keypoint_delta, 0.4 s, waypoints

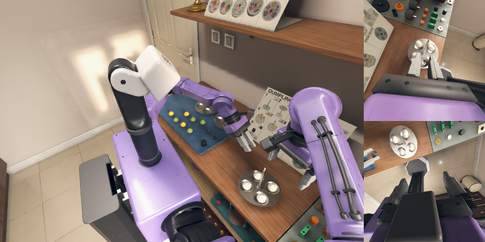R 239 465 303, 0 100 0, 43 0 -90, 94. L 214 620 519, 46 73 -51, -74 -1 -67, 22. Base. Camera 863, -7 66 75, 99 10 0

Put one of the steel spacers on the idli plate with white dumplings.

R500500500500499499500499499 L540516419539497532502497507 B500500501
